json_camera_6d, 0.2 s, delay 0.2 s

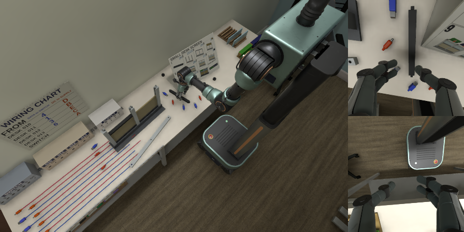R 633 -279 1455, 1 50 87, -74 59 -33, 45, tips 0 -31 145, 12 30 146, -12 30 146. L 60 -148 1405, -2 47 88, 64 -68 37, 37, tips 0 27 146, 12 -26 147, -12 -26 146. Base. Camera 1271, 0 -44 -90
{"right": {"position": [0.633, -0.279, 1.455], "rotation": [0.673, 0.641, -0.370, -0.740, 0.587, -0.330], "gripper": 0.045, "thumb": [0.000, -0.031, 0.145], "index": [0.012, 0.030, 0.146], "middle": [-0.012, 0.030, 0.146]}, "left": {"position": [0.060, -0.148, 1.405], "rotation": [-0.772, -0.566, 0.289, 0.635, -0.676, 0.373], "gripper": 0.037, "thumb": [0.000, 0.027, 0.146], "index": [0.012, -0.026, 0.147], "middle": [-0.012, -0.026, 0.146]}, "base": [0.000, 0.000, 0.000]}

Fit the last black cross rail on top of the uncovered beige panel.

{"right": {"position": [0.633, -0.279, 1.455], "rotation": [0.673, 0.641, -0.370, -0.740, 0.587, -0.330], "gripper": 0.045, "thumb": [0.000, -0.032, 0.145], "index": [0.012, 0.031, 0.146], "middle": [-0.012, 0.031, 0.146]}, "left": {"position": [0.063, -0.149, 1.438], "rotation": [-0.813, -0.525, 0.252, 0.582, -0.712, 0.394], "gripper": 0.037, "thumb": [0.000, 0.027, 0.146], "index": [0.012, -0.026, 0.147], "middle": [-0.012, -0.027, 0.147]}, "base": [0.000, 0.000, 0.000]}
